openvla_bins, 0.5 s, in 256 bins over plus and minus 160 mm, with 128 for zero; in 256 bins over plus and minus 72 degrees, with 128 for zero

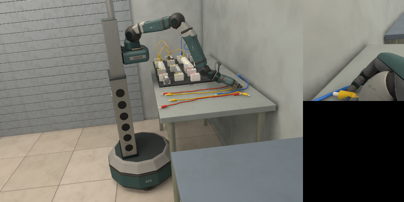R 553 -95 1494, 85 37 38, 26 33 -91, 2, tips 16 34 124, 16 59 125, 7 45 63. Base. Camera 1371, -10 -92 -39

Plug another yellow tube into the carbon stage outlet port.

98 50 163 145 118 140 1 128 125 129 128 130 129 128 128 128 128 128 128
